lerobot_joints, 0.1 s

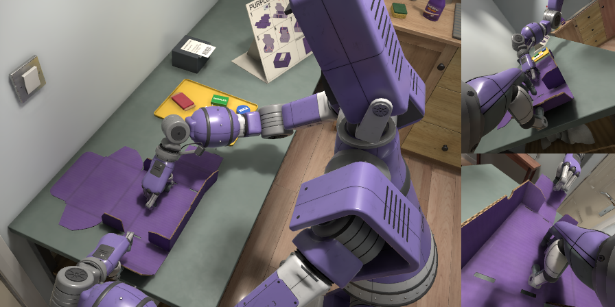R joints 57 15 -43 77 61 -72 -47, 496 5 -1, 1 -1 -100, 16 99 -1, 30, tips 16 16 107, 16 78 107, 7 44 74, -10 40 66. L joints 55 46 -34 72 108 -81 -84, 480 235 62, 2 -28 -96, -6 96 -28, 19, tips 17 -23 106, 17 -71 107, 6 -43 75, -10 -40 67. Torso joints 486. Base. Camera 154 612 994, 16 -64 -75, -94 -33 8
{"right_j1.pos": 56.9, "right_j2.pos": 14.8, "right_j3.pos": -42.7, "right_j4.pos": 76.7, "right_j5.pos": 60.7, "right_j6.pos": -71.7, "right_j7.pos": -47.4, "right_grip.pos": 31, "right_thumb_x.pos": 15.9, "right_thumb_y.pos": 16.2, "right_thumb_z.pos": 106.7, "right_index_x.pos": 15.9, "right_index_y.pos": 78.2, "right_index_z.pos": 107.0, "right_middle_x.pos": 6.5, "right_middle_y.pos": 43.5, "right_middle_z.pos": 73.7, "right_ring_x.pos": -10.1, "right_ring_y.pos": 39.8, "right_ring_z.pos": 65.7, "left_j1.pos": 55.2, "left_j2.pos": 46.3, "left_j3.pos": -33.7, "left_j4.pos": 71.7, "left_j5.pos": 107.5, "left_j6.pos": -80.6, "left_j7.pos": -83.7, "left_grip.pos": 20, "left_thumb_x.pos": 16.9, "left_thumb_y.pos": -23.2, "left_thumb_z.pos": 105.6, "left_index_x.pos": 16.8, "left_index_y.pos": -70.6, "left_index_z.pos": 107.4, "left_middle_x.pos": 6.3, "left_middle_y.pos": -43.5, "left_middle_z.pos": 74.6, "left_ring_x.pos": -10.1, "left_ring_y.pos": -40.4, "left_ring_z.pos": 66.5, "t1.pos": 486.3, "forward.pos": 0.0, "left.pos": 0.0, "turn_left.pos": 0.0}

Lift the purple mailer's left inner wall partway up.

{"right_j1.pos": 56.7, "right_j2.pos": 14.4, "right_j3.pos": -43.6, "right_j4.pos": 75.0, "right_j5.pos": 59.9, "right_j6.pos": -71.4, "right_j7.pos": -48.0, "right_grip.pos": 36, "right_thumb_x.pos": 15.9, "right_thumb_y.pos": 15.2, "right_thumb_z.pos": 107.7, "right_index_x.pos": 14.9, "right_index_y.pos": 85.7, "right_index_z.pos": 111.4, "right_middle_x.pos": 6.5, "right_middle_y.pos": 43.4, "right_middle_z.pos": 73.0, "right_ring_x.pos": -10.0, "right_ring_y.pos": 39.8, "right_ring_z.pos": 65.8, "left_j1.pos": 56.1, "left_j2.pos": 46.2, "left_j3.pos": -36.4, "left_j4.pos": 74.7, "left_j5.pos": 104.2, "left_j6.pos": -78.3, "left_j7.pos": -79.9, "left_grip.pos": 23, "left_thumb_x.pos": 16.9, "left_thumb_y.pos": -20.2, "left_thumb_z.pos": 105.6, "left_index_x.pos": 16.8, "left_index_y.pos": -73.6, "left_index_z.pos": 107.4, "left_middle_x.pos": 5.6, "left_middle_y.pos": -43.5, "left_middle_z.pos": 74.2, "left_ring_x.pos": -10.2, "left_ring_y.pos": -40.4, "left_ring_z.pos": 66.6, "t1.pos": 485.3, "forward.pos": 0.0, "left.pos": 0.1, "turn_left.pos": 0.0}
